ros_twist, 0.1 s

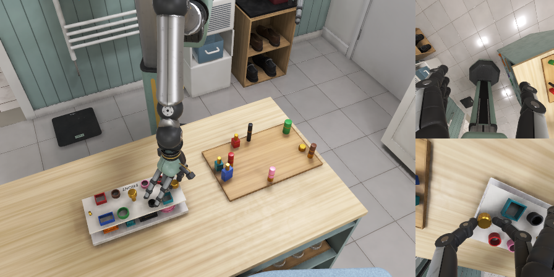R 80 -713 89, 0 0 -100, -57 -82 0, 26, tips 0 -22 147, 23 104 128, 0 21 148, -23 104 128. L 484 29 315, 0 0 -100, 0 -100 0, 126, tips 0 76 145, 23 -74 147, 0 -74 147, -23 -74 147. Base. Camera 256 -1425 1122, -6 66 -75, 100 10 0

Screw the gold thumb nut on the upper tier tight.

right_twist: {linear: {x: -0.006, y: -0.004, z: 0.003}, angular: {x: 0.00, y: 0.00, z: 0.00}}
right_gripper: {position: 0.007}
right_thumb: {thumb_x: 0.000, thumb_y: 0.049, thumb_z: -0.019}
right_index: {index_x: 0.000, index_y: -0.019, index_z: 0.021}
right_middle: {middle_x: 0.000, middle_y: -0.027, middle_z: -0.005}
right_ring: {ring_x: 0.000, ring_y: 0.000, ring_z: 0.000}
left_twist: {linear: {x: 0.000, y: 0.000, z: 0.000}, angular: {x: 0.00, y: 0.00, z: 0.00}}
left_gripper: {position: 0.126}
left_thumb: {thumb_x: 0.000, thumb_y: 0.000, thumb_z: 0.000}
left_index: {index_x: 0.000, index_y: 0.000, index_z: 0.000}
left_middle: {middle_x: 0.000, middle_y: 0.000, middle_z: 0.000}
left_ring: {ring_x: 0.000, ring_y: 0.000, ring_z: 0.000}
cmd_vel: {linear: {x: 0.000, y: 0.000}, angular: {z: 0.00}}
